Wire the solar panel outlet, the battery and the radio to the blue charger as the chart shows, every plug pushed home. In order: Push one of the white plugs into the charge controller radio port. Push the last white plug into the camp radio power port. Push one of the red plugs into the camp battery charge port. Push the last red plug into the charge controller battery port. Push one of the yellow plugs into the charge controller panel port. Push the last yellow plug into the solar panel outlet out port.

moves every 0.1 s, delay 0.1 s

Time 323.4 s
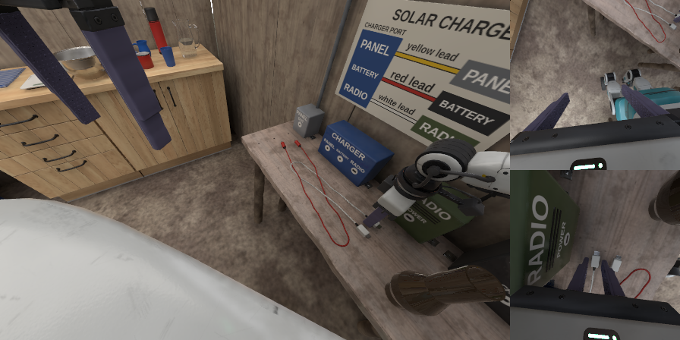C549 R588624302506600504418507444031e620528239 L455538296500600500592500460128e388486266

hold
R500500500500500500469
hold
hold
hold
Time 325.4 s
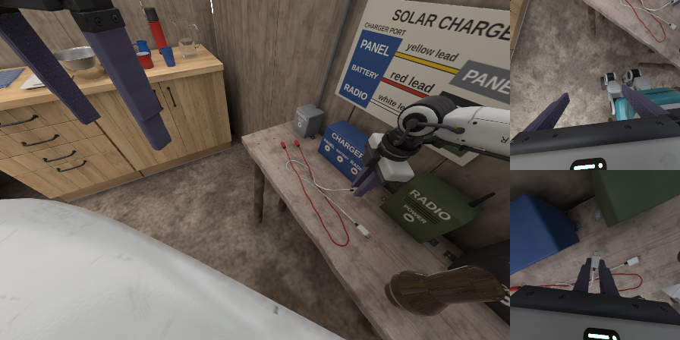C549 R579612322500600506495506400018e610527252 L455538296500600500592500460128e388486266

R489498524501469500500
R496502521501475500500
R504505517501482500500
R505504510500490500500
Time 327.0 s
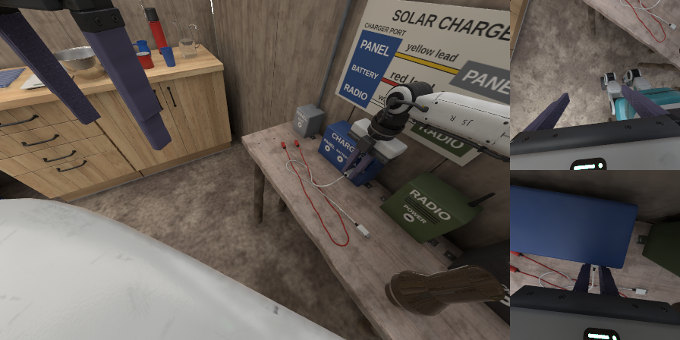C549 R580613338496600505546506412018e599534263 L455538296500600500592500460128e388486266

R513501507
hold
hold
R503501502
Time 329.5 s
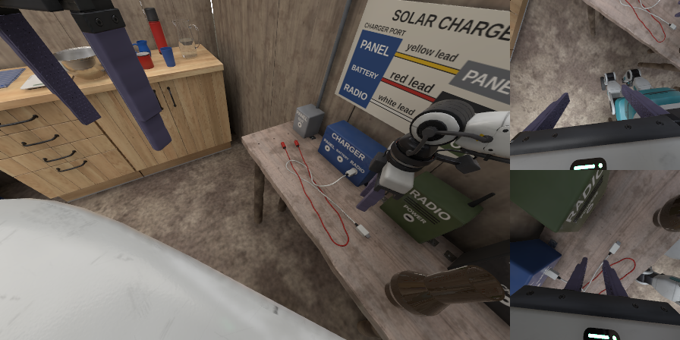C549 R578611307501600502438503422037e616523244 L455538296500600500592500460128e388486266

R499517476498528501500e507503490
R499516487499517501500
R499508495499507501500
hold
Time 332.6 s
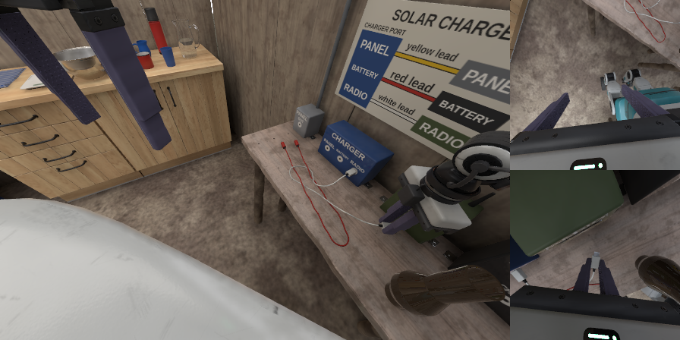C549 R590614293500600500491500400018e624525230 L455538296500600500592500460128e388486266

R512496497500468500500
R514500501500472500500
R516504504500479500500
R511503503500489500500
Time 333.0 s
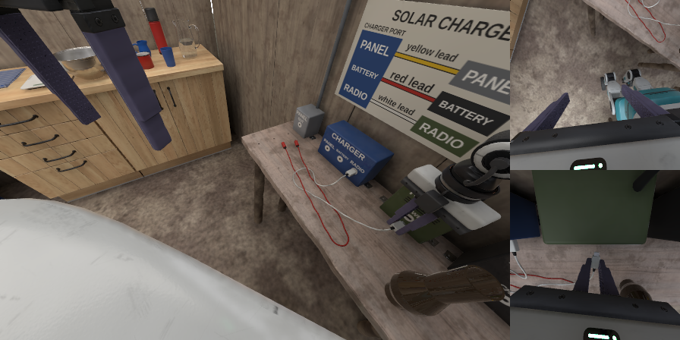C549 R595613292500600500537500407018e626525226 L455538296500600500592500460128e388486266

hold
hold
hold
hold
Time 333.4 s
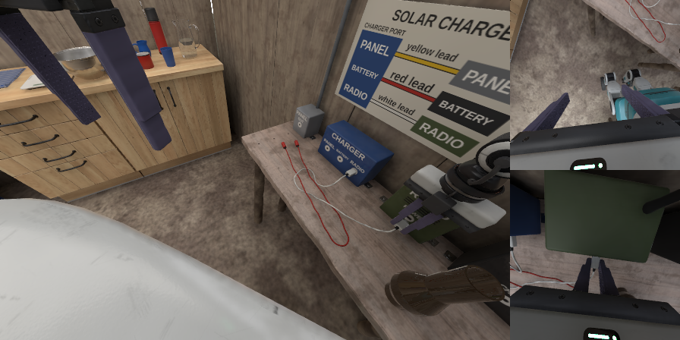C549 R598613293500600500546500411018e626526226 L455538296500600500592500460128e388486266

hold
R503500504
R505500507
R505500506
R505500504
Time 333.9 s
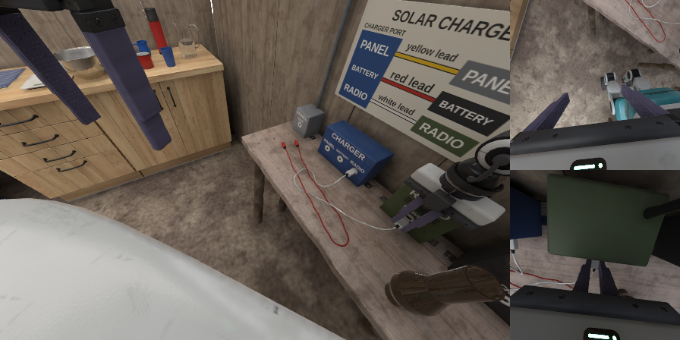C549 R599614294500600500546500411018e626526227 L455538296500600500592500460128e388486266

R506500503
R508500504
R509500504
R510500505
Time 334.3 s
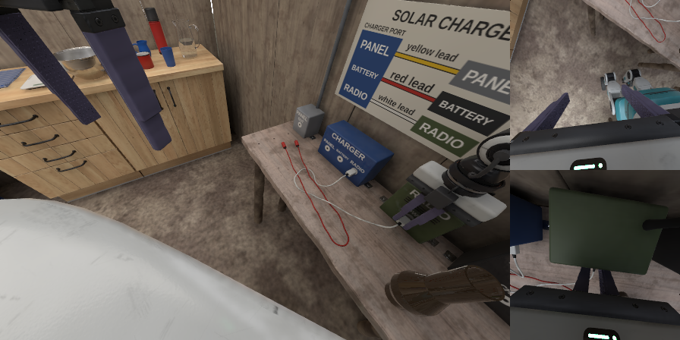C549 R601614296499600500546500411018e626527228 L455538296500600500592500460128e388486266

R512500506
R513500507
R510500505501500498500
R509501505
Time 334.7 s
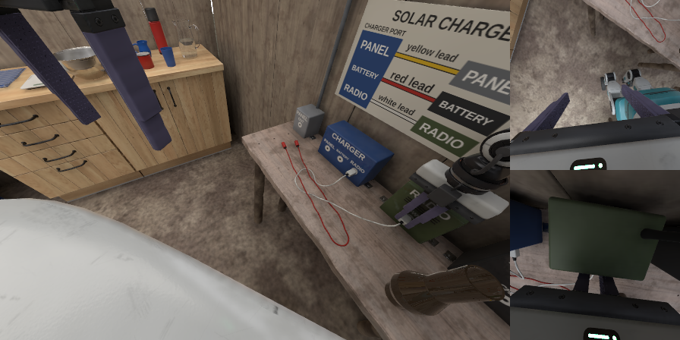C549 R603613297498600499546500411018e626527228 L455538296500600500592500460128e388486266

R504501502
R499501500
R498500499
hold
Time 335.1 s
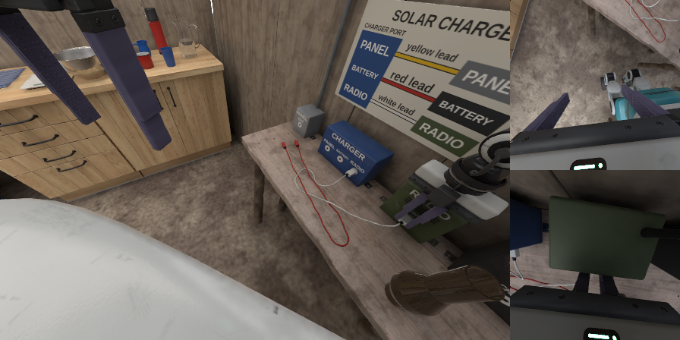C549 R603614296500600500546500411018e625527228 L455538296500600500592500460128e388486266

hold
R498500499500500501519
hold
hold
R498500499
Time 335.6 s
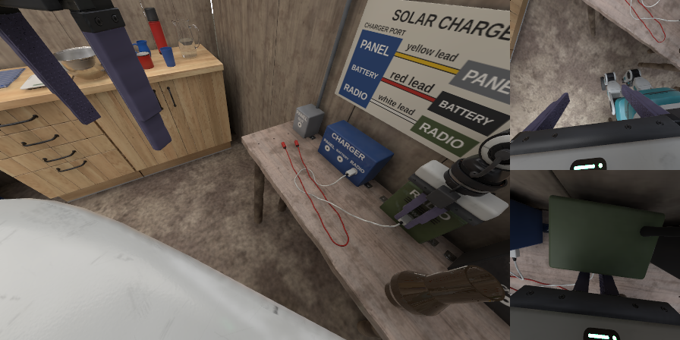C549 R603614296500600500546500411018e626527227 L455538296500600500592500460128e388486266

R500500500
hold
R499499499
R496491497
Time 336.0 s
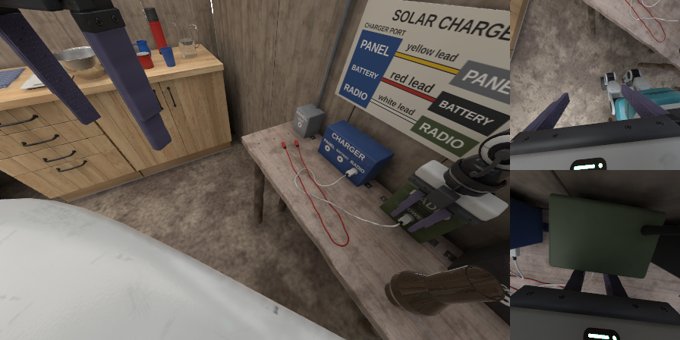C549 R602614296500600500546500411037e626527227 L455538296500600500592500460128e388486266

R492481494
R483473488e500485493
R474469482
R470467478
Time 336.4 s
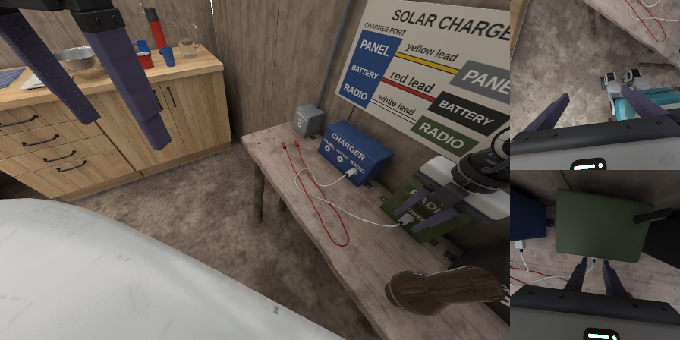C549 R598606293500600500546501411037e626523225 L455538296500600500592500460128e388486266

R469467478
R470468479499500500500
R472470480
R478476484
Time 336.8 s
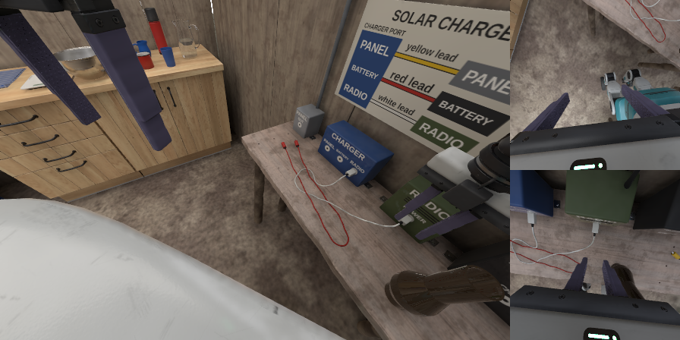C549 R585592284500600501546501411037e626517221 L455538296500600500592500460128e388486266

R485483489e497488498
R492491494
hold
hold
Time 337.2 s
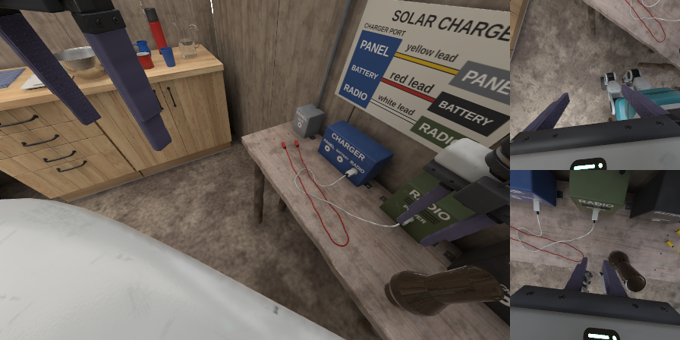C549 R578584279500600500546500411037e625512220 L455538296500600500592500460128e388486266

hold
B502500496
B508500483
B516500466
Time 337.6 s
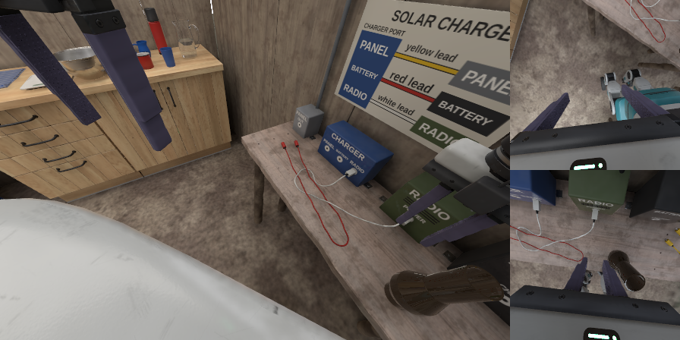C549 R578584279500600500546500411037e625512220 L455538296500600500592500460128e388486266

L502500502 B523499451
B528498441
R501500499 B531498436
L501500500 B530498437
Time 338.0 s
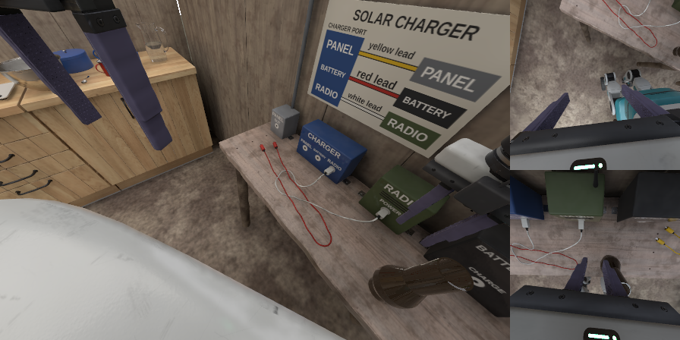C549 R578584279500600500546500411037e625512220 L455538297500600500592500460128e388486266

B526499445
B519499458
R499499500 B511500474
L498500498 B504500490
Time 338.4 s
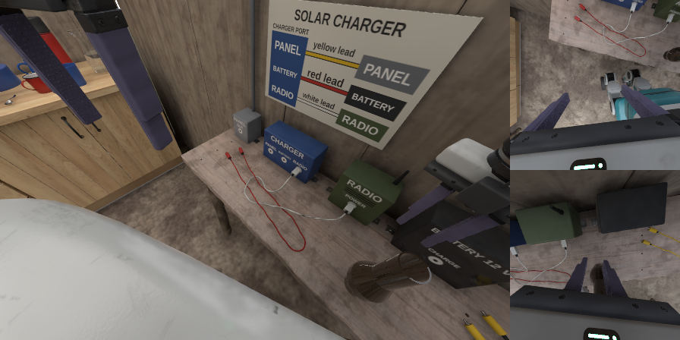C549 R578584278500600500546500411037e624512219 L455538297500600499592500460128e388486265

B500500493
R499500500 B498500484
L501500500 B498500472
B498500461
